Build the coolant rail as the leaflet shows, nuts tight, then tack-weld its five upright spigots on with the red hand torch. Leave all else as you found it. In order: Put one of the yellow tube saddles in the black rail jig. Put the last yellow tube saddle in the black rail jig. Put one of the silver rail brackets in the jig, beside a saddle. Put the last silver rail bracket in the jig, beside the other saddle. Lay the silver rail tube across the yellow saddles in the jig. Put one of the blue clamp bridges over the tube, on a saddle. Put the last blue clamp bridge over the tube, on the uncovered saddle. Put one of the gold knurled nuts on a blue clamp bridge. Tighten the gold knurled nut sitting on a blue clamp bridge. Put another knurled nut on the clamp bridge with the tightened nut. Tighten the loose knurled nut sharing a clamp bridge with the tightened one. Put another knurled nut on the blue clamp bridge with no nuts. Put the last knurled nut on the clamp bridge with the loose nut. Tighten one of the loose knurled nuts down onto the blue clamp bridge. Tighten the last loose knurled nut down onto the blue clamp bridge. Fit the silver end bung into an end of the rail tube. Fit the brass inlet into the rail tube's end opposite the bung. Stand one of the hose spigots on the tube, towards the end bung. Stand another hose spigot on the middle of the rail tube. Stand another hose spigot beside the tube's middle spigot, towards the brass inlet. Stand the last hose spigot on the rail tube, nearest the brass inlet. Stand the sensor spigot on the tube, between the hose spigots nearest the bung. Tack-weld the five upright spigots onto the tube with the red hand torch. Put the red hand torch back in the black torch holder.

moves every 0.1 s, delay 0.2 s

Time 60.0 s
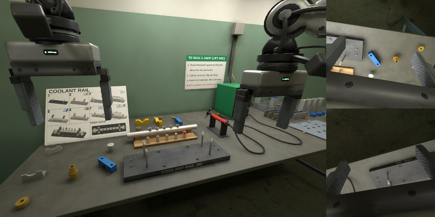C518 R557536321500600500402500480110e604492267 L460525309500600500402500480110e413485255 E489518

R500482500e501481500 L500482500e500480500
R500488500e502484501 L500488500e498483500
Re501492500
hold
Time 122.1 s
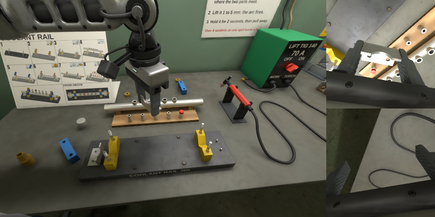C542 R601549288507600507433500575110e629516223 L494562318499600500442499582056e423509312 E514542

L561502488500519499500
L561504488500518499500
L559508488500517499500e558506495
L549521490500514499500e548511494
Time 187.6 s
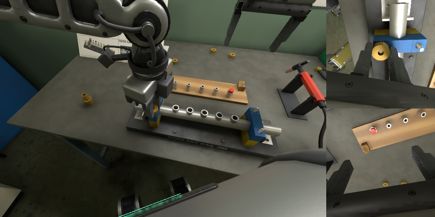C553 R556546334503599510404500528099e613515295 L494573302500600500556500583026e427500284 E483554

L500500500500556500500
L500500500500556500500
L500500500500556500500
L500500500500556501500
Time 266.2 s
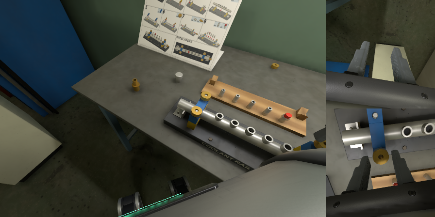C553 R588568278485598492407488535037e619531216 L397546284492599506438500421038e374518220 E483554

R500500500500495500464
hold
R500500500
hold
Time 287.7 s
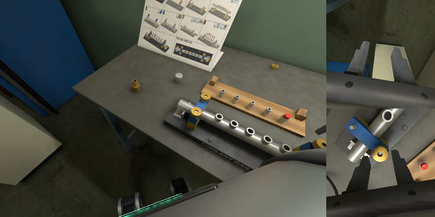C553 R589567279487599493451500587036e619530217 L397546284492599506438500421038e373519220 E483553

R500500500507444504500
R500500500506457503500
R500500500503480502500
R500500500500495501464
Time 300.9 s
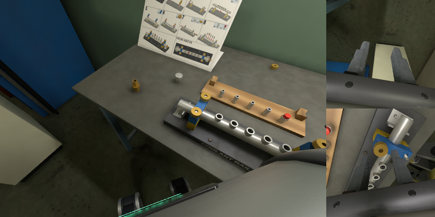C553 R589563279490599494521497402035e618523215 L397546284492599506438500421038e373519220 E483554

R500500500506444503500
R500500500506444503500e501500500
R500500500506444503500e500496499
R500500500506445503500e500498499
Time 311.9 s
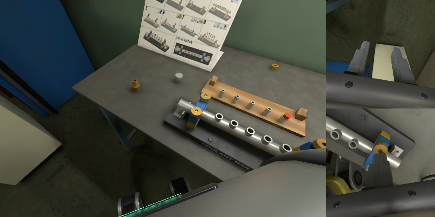C553 R589563279490599494598511519000e616514213 L397546284492599506438500421038e373519220 E483554

R500500500494556497500e501503501
R500500500494555497500e500500500
R500500500494555496500e501501500
R500500500494556496500e500499500
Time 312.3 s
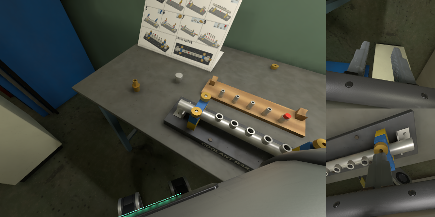C553 R589563279489599494578505438000e616515213 L397546284492599506438500421038e374519220 E483554

R500500500494556497500e499497500
R500500500494556497500e501502500
R500500500494555497500e500499500
R500500500494555497500
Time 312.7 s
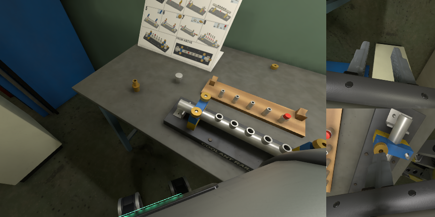C553 R589563279490599494494494400000e616514213 L397546284492599506438500421038e373519220 E483554

R500500500496543497500e494484497
R500500500498520499500
R500500500
R500500500500500500500
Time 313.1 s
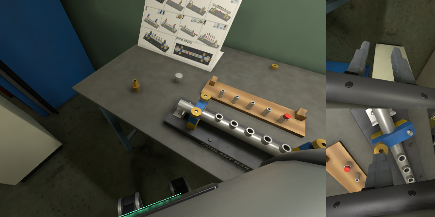C553 R589563279490599494426489434000e615511213 L397547284492599506438500421038e374519220 E483554

hold
R500500500500500500536
hold
hold
hold
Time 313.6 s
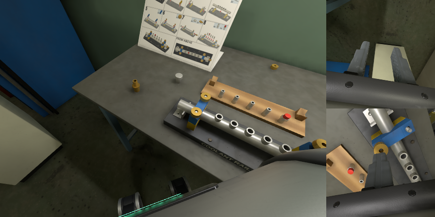C553 R589563279490599494423489437000e614510213 L397547284492599506438500421038e374519220 E483554

R500500500501487501500
R500500500504465502500
R500500500506450503500e507524504
R500501500506445503500
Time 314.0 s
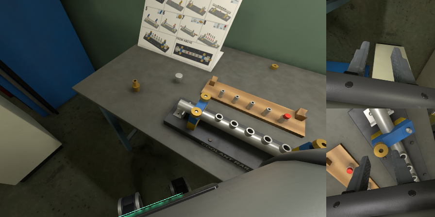C553 R589563279490599494428488431036e615511213 L397547284492599506438500421038e374519220 E483554

R500501500506444503500e507524506
R500500500505444503500
R500500500506444502500e505519508
R500500500506444503500
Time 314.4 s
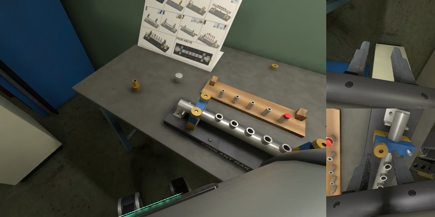C553 R589563279489599495501495400036e618521215 L397546284492599506438500421038e374519220 E483554

R500500500506445503500e502510504
R500500500506445503500
R500500500506444503500e501500500
R500500500506444503500e500496499
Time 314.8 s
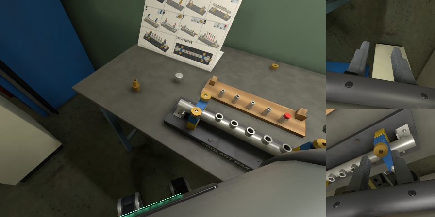C553 R589563279490599495576504435036e619528217 L397546284492599506438500421038e373519220 E483554

R500500500505445503500e500499499
R500500500506445503500e500498500
R500500500506444503500e500500500
R500500500506444503500e499498500
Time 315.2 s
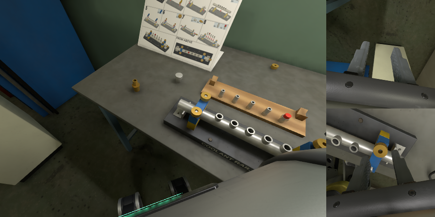C553 R589563279490599494598511516036e620528217 L397546284492599506438500421038e374519220 E483554

R500500500506444503500
R500500500506445503500e500501500
R500500500505445503500e501500500
R500500500505444503500e501498500
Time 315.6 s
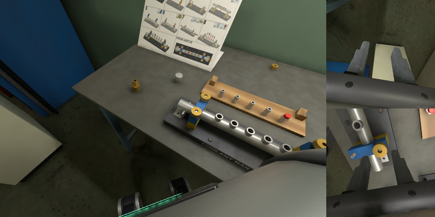C553 R589563279490599495551510585036e620529217 L397546284492599506438500421038e374519220 E483554

R500500500506444504500e500498499
R500500500506445504500e499500500
R500500500506445503500e501499500
R500500500506444503500e500501501
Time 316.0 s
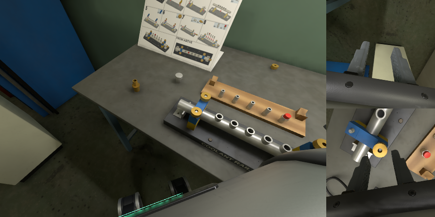C553 R589563279490599494469502595036e620528217 L397546284492599506438500421038e373519220 E483554

R500500500506444503500e501499500
R500500500506444503500
R500500500504457502500
R500500500502480501500
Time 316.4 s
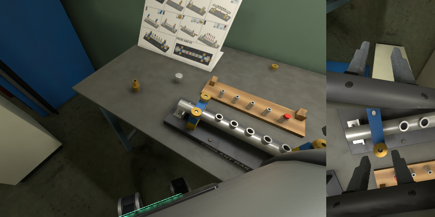C553 R589563279489599495413493548036e620529217 L397546284492599506438500421038e374519220 E483554

R500500500501495500464
R500500500500500500500
hold
hold
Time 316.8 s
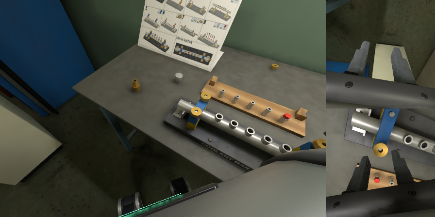C553 R589563279490599495401490499034e620531218 L397546284492599506438500421038e373519220 E483554

R500500499499513499500
R500500499496536498500
R500500500494551497500
R500500501494555497500
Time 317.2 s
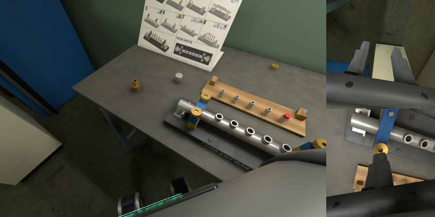C553 R589563279490599495401490508000e620530218 L397546284492599506438500421038e373519220 E483554

R500500500495555497500
R500500500495555497500
R500500500494556497500
R500500500494556497500e497490498
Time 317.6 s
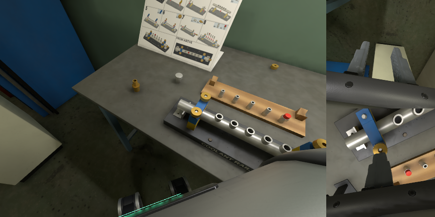C553 R589563279490599494438498578000e618521215 L397546284492599506438500421038e374519220 E483554

R500500500494556497500e499498499
R500500500495555497500e499501499
R500500500494555496500e501501500
R500500500494556497500e500500500
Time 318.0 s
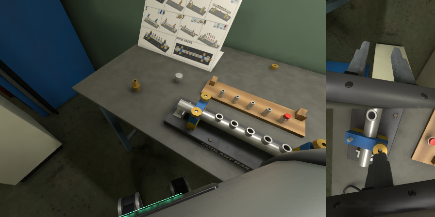C553 R589563279489599494518508598000e616515214 L397546284492599506438500421038e373519220 E483554

R500500500494556497500e500500500
R500500500494556497500e499498499
R500500500494555497500e500500500
R500500500494555496500e502504500
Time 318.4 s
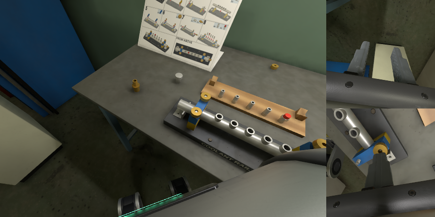C553 R589563279489599494586512549000e616515214 L397546284492599506438500421038e373519220 E483554

R500500500494556496500e500499500
R500500500494556497500e499499499
R500500500494555497500e501503500
R500500500494555496500e501501500
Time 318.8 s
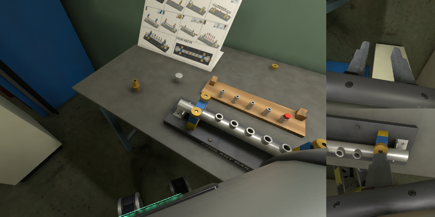C553 R589563279490599494594508466000e616515214 L397546284492599506438500421038e373519220 E483554

R500500500494556496500e500499500
R500500500494556497500e499497499
R500500500494555497500e500499500
R500500500494555497500e501503501
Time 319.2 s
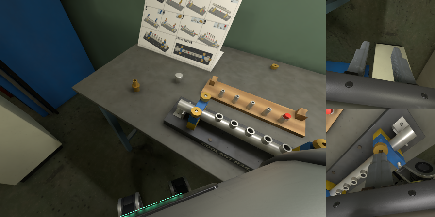C553 R589563279490599494536498407000e616515214 L397546284492599506438500421038e374519220 E483554

R500500501495556497500e499500500
R500500500494556497500
R500500500495543497500e495483498
R500500500498520498500
